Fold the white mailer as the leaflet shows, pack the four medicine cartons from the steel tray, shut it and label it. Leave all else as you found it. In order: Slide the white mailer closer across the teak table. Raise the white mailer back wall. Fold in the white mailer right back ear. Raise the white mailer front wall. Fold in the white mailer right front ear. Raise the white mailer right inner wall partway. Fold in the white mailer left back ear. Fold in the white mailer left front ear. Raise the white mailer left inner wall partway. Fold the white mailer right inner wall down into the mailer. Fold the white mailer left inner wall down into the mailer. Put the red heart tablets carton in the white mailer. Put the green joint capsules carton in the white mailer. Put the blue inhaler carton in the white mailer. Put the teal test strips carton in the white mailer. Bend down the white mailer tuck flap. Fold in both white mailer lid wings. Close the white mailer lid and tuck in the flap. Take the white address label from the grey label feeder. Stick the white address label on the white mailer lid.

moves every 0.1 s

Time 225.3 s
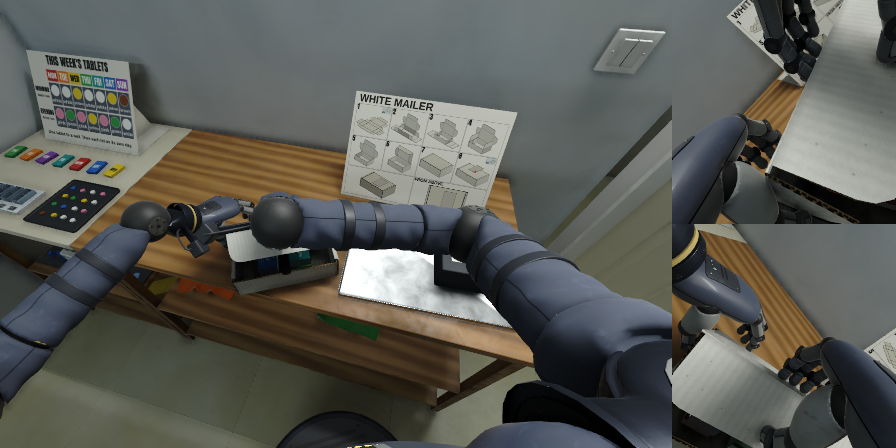C550 R468619345495598518477481596051t515515625i521581625m504583625r488580622l472582609e555593323 L443634358515597519442524422066t515493624i521410625m504415625r487419622l472416609e387599260 E486550

R501515496519500504500t501506499i500496499m500496499r500495500l500495500e507509495
R501515496519500504500t500506499i500496499m500496499l500496500
R501516496518500504500t500506499i500496500r500499499l500497500
R501517496517501504500m500497500r500498499
R501520496517501504500t501505499i500496500l500498500 Lt500501501m500497500r500493500l500495501
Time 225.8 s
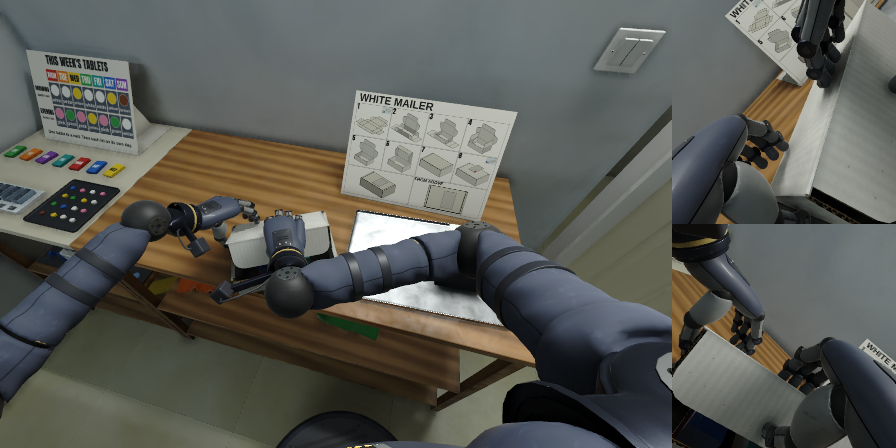C550 R468624343489587548480451585045t515518624i521578625m504579625r488577622l472576609e557598320 L443634358514597519442524422064t515493623i521412626m504415625r487419622l472416609e386598260 E486550

R501521496515500503500t501506500i500496500r500499500 Lt501501501l501497501
R501519496504500501500m500498500l500498500e500506495
R501516497493500499500 Lt501502501l500499499
R501514495487500497500
R502513493485500496500t500503500 Ll499496499
